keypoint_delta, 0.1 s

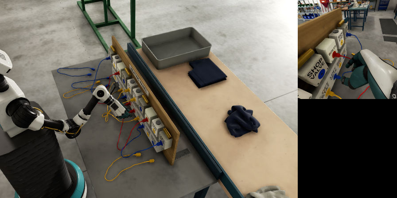R -71 1290 1108, 57 77 29, 44 0 -90, 15, tips 15 26 124, 15 69 125, 6 43 74, -10 40 66, -22 39 59. Base. Camera 1506, 3 72 69, 100 -4 0

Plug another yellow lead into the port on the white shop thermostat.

R504500492501500496497500504t500500500i500499500m500500500r500500500l500500500 B500500500
